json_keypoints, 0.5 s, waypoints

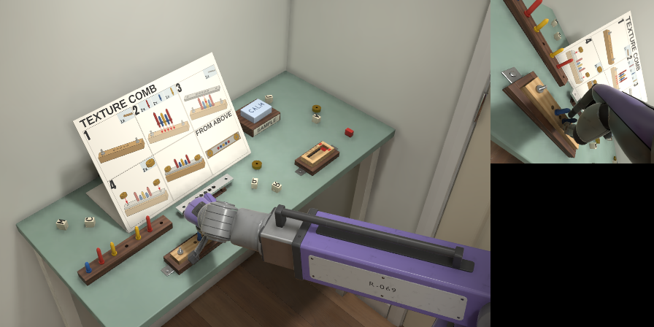R 677 13 51, 0 -41 -91, 98 -17 8, 0, tips 15 37 122, 16 63 122, 6 33 75, -8 29 68, -18 31 60. Base. Camera 115 638 1030, 43 -59 -68, -81 -59 0
{"arm": {"points": [676.8, 61.4, 161.0, 667.5, 14.4, 50.5, 687.1, 11.1, 52.1], "thumb": [15.0, 37.4, 122.5], "index": [15.9, 62.9, 122.4], "middle": [6.4, 33.5, 74.7], "ring": [-7.8, 29.3, 68.1], "little": [-17.5, 30.8, 60.1]}, "base": [0.0, 0.0, 0.000]}

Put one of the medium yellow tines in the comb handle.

{"arm": {"points": [676.7, 61.4, 161.2, 663.6, 15.0, 50.4, 690.8, 10.4, 52.6], "thumb": [15.0, 28.5, 122.5], "index": [15.2, 66.0, 122.8], "middle": [6.5, 35.9, 85.8], "ring": [-8.5, 31.8, 75.9], "little": [-17.5, 30.7, 66.7]}, "base": [-0.3, -0.1, 0.000]}
